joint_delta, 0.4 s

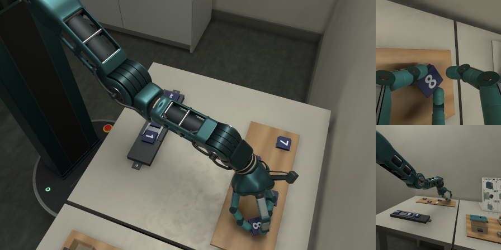R joints 2 46 48 17 -57 83, 756 -58 800, 52 -45 -72, -32 -89 33, 34, tips 0 -27 152, 19 11 151, -23 13 153. Torso joints 586. Camera 773 -389 1606, -32 49 -81, 83 55 0

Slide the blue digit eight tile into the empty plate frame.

R493450637469424554485t500504499i500500500m505496498
